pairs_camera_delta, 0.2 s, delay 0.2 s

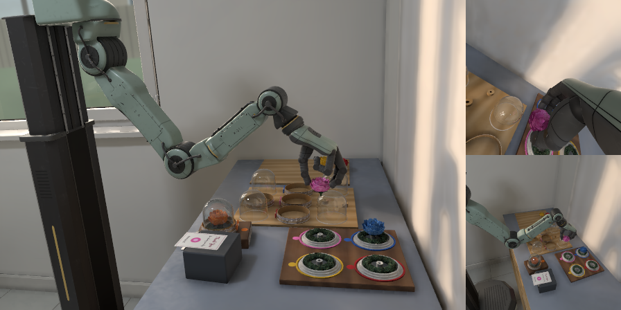R 247 70 1144, 8 96 27, 95 2 -32, 49, tips 20 19 149, 31 88 150, 8 88 150, -13 50 71. Base. Camera 550, -8 -96 -27

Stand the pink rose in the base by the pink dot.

position x=-16 y=+43 z=-59 rotation rx=+0.0 ry=+4.1 rz=+1.0 grip=-15 thumb thumb_x=+0 thumb_y=+6 thumb_z=-1 index index_x=+0 index_y=-2 index_z=-1 middle middle_x=+0 middle_y=-2 middle_z=-1 ring ring_x=+0 ring_y=+0 ring_z=+0 | base forward=+0 left=+0 turn_left=+0.0
